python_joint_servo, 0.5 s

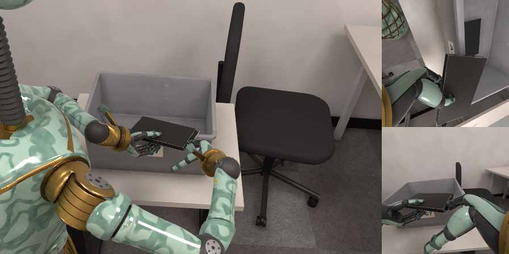R joints 49 54 126 99 104 48 -161, 411 -85 229, -31 69 -66, 92 38 -4, 81, tips 13 -10 103, 18 89 104, 3 90 105. L joints 50 24 97 125 4 90 78, 417 21 210, 98 -21 -4, 4 3 100, 9, tips 14 -28 104, 17 -50 105, 4 -49 105. Torso joints 686. Camera -133 -598 991, 55 50 -66, 72 -69 7
right.servo_j([0.855, 0.935, 2.193, 1.720, 1.815, 0.830, -2.817])
right.gripper.move(0.081)
right.move_thumb(0.013, -0.010, 0.103)
right.move_index(0.018, 0.089, 0.104)
right.move_middle(0.003, 0.090, 0.105)
left.servo_j([0.876, 0.423, 1.701, 2.174, 0.072, 1.573, 1.359])
left.gripper.move(0.009)
left.move_thumb(0.014, -0.028, 0.104)
left.move_index(0.017, -0.050, 0.105)
left.move_middle(0.004, -0.049, 0.105)
torso.move(0.686)

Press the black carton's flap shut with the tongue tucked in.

right.servo_j([0.894, 0.937, 2.172, 1.754, 1.757, 0.840, -2.761])
right.move_index(0.019, 0.089, 0.104)
left.servo_j([0.877, 0.422, 1.701, 2.173, 0.073, 1.573, 1.358])
left.gripper.move(0.000)
left.move_thumb(0.013, -0.040, 0.100)
left.move_index(0.017, -0.042, 0.102)
left.move_middle(0.004, -0.044, 0.103)
